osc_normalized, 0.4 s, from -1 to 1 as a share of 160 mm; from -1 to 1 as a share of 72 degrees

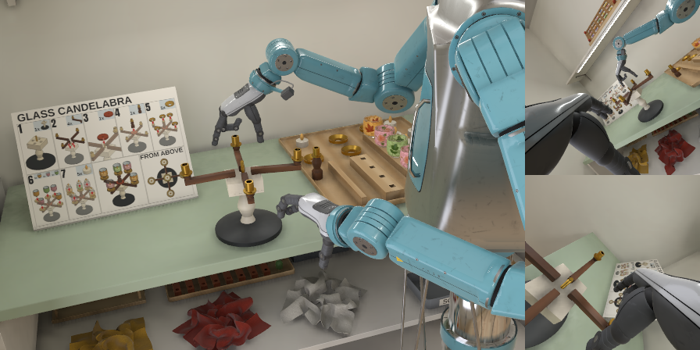R 534 -262 199, 9 -10 -99, 95 32 6, 64, tips 15 -6 124, 15 102 125, 6 44 74. L 325 114 173, 39 -37 -84, -62 57 -54, 96, tips 15 12 123, 21 -106 124, 4 -106 125. Base. Camera 171 1050 763, 21 -87 -44, -98 -19 -8

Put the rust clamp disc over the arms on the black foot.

[-0.297, -0.368, 0.158, 0.000, 0.000, 0.000, 0.13, 0.001, 0.049, 0.002, 0.000, -0.067, 0.002, 0.000, 0.000, 0.000, 0.000, 0.000, 0.000, 0.000, 0.000, 0.000, -1.00, 0.000, 0.000, 0.000, 0.000, 0.000, 0.000, 0.000, 0.000, 0.000, 0.000, 0.000, 0.000]
